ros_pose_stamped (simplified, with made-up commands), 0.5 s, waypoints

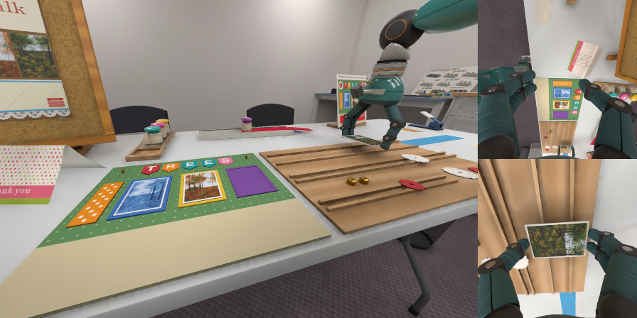R 510 -467 805, 0 0 -100, 100 1 0, 90, tips 0 -53 145, 12 54 147, -12 54 147. L 399 294 1045, 0 0 -100, 100 0 0, 67, tips 0 43 146, 12 -41 146, -12 -41 146. Base. Head -14 24. Camera 183 -23 929, 89 -23 -41, -25 -97 0
right_pose: {position: {x: 0.5099, y: -0.4671, z: 0.8050}, orientation: {x: 0.704, y: 0.710, z: 0.002, w: 0.001}}
right_gripper: {position: 0.0897}
right_thumb: {thumb_x: 0.0000, thumb_y: -0.0530, thumb_z: 0.1455}
right_index: {index_x: 0.0115, index_y: 0.0537, index_z: 0.1466}
right_middle: {middle_x: -0.0115, middle_y: 0.0540, middle_z: 0.1466}
left_pose: {position: {x: 0.3988, y: 0.2943, z: 1.0447}, orientation: {x: 0.708, y: 0.706, z: 0.002, w: 0.001}}
left_gripper: {position: 0.0670}
left_thumb: {thumb_x: 0.0000, thumb_y: 0.0427, thumb_z: 0.1457}
left_index: {index_x: 0.0115, index_y: -0.0413, index_z: 0.1463}
left_middle: {middle_x: -0.0115, middle_y: -0.0413, middle_z: 0.1464}
base: {forward: 0.0000, left: 0.0000, turn_left: 0.000}
head: {pan: -0.250, tilt: 0.419}

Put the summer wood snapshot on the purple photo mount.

right_pose: {position: {x: 0.4898, y: -0.3559, z: 0.8449}, orientation: {x: 0.704, y: 0.710, z: 0.002, w: 0.000}}
right_gripper: {position: 0.0745}
right_thumb: {thumb_x: 0.0000, thumb_y: -0.0501, thumb_z: 0.1455}
right_index: {index_x: 0.0115, index_y: 0.0526, index_z: 0.1468}
right_middle: {middle_x: -0.0115, middle_y: 0.0529, middle_z: 0.1468}
left_pose: {position: {x: 0.3987, y: 0.2945, z: 1.0446}, orientation: {x: 0.708, y: 0.706, z: 0.002, w: 0.001}}
left_gripper: {position: 0.0675}
left_thumb: {thumb_x: 0.0000, thumb_y: 0.0431, thumb_z: 0.1456}
left_index: {index_x: 0.0115, index_y: -0.0417, index_z: 0.1463}
left_middle: {middle_x: -0.0115, middle_y: -0.0416, middle_z: 0.1464}
